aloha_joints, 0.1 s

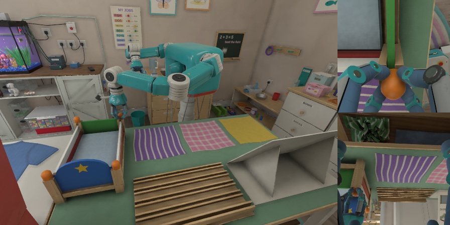R joints 75 39 -52 115 -96 74 140, 395 7 226, 7 55 -83, -62 67 40, 126, tips 0 -73 123, 72 0 123, 0 72 123, -72 0 123. L joints 73 44 -56 75 -102 96 -15, 562 238 131, 1 0 -100, 54 -84 1, 16, tips 0 14 122, 15 0 122, 0 -16 122, -15 0 122. Torso joints 393. Base. Camera 631 955 546, -38 -78 -50, -91 42 3
[1.271, 0.761, -0.974, 1.302, -1.778, 1.682, -0.259, 0.13, 0.000, 0.014, 0.122, 0.015, 0.000, 0.122, 0.000, -0.016, 0.122, -0.015, 0.000, 0.122, 1.306, 0.673, -0.911, 2.002, -1.669, 1.288, 2.450, 1.00, 0.000, -0.073, 0.123, 0.072, 0.000, 0.123, 0.000, 0.072, 0.123, -0.072, 0.000, 0.123, 0.393, 0.000, 0.000, 0.000]

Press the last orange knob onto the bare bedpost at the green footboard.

[1.258, 0.754, -0.982, 1.297, -1.783, 1.670, -0.261, 0.01, 0.000, -0.021, 0.090, -0.026, -0.002, 0.081, 0.001, 0.029, 0.072, 0.027, -0.001, 0.077, 1.307, 0.672, -0.911, 1.998, -1.667, 1.289, 2.448, 1.00, 0.000, -0.073, 0.123, 0.072, 0.000, 0.123, 0.000, 0.072, 0.123, -0.072, 0.000, 0.123, 0.393, 0.000, 0.000, 0.000]
